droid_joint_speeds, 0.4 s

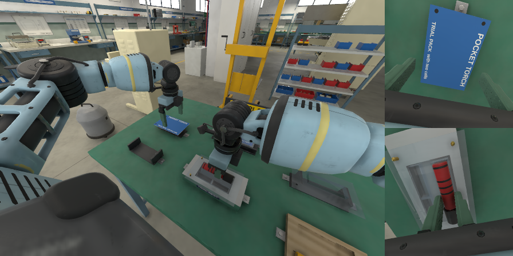R joints 131 -3 -100 84 -78 81 -5, 452 94 892, -1 0 -100, 100 0 -1, 21. L joints -40 129 67 79 103 -85 -64, 583 390 922, -1 1 -100, 100 1 -1, 110. Torso joints 358. Base. Camera 204 45 1269, 66 41 -63, 53 -85 0

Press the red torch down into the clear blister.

[0.00, 0.00, 0.00, 0.00, 0.00, 0.00, 0.00, 0.67, 0.00, 0.00, 0.00, 0.00, 0.00, 0.00, 0.00, 0.00, 0.000, 0.000, 0.000, 0.000]
